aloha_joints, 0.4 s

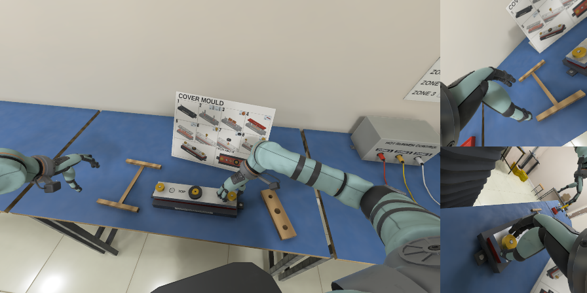R joints 27 48 -39 107 101 -79 -27, 370 -149 73, 0 0 -100, -1 100 0, 37, tips 13 15 104, 20 64 106, 6 65 105. L joints 48 75 -56 107 78 -49 41, 500 274 172, 1 -7 -100, -92 39 -4, 70, tips 13 2 104, 20 -81 105, 5 -81 106. Torso joints 320. Base. Head -16 45. Camera 99 -22 648, 64 -19 -74, -27 -96 2
[0.840, 1.306, -0.982, 1.871, 1.357, -0.852, 0.715, 0.86, 0.013, 0.002, 0.104, 0.020, -0.081, 0.105, 0.005, -0.081, 0.106, 0.469, 0.832, -0.677, 1.872, 1.769, -1.375, -0.476, 0.46, 0.013, 0.015, 0.104, 0.020, 0.064, 0.106, 0.006, 0.065, 0.105, 0.320, 0.000, 0.000, 0.000, -0.277, 0.781]

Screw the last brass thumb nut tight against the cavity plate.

[0.840, 1.307, -0.981, 1.872, 1.357, -0.852, 0.716, 0.86, 0.013, 0.002, 0.104, 0.020, -0.081, 0.105, 0.005, -0.081, 0.106, 0.468, 0.836, -0.675, 1.875, 1.771, -1.375, -0.475, 0.28, 0.013, 0.022, 0.105, 0.020, 0.054, 0.106, 0.006, 0.057, 0.105, 0.320, 0.000, 0.000, 0.000, -0.276, 0.780]
